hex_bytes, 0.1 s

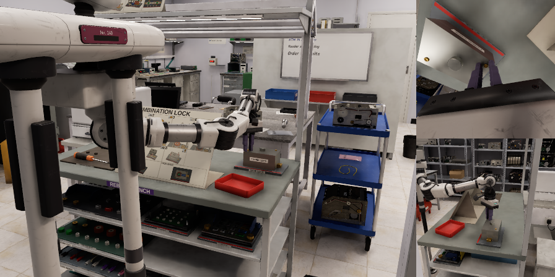R 176 421 1464, 0 100 -1, -92 0 -40, 16. Base. Camera 514, 0 25 97, 100 -1 0

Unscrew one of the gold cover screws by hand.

7F78017FF7F9804978FFF800800800
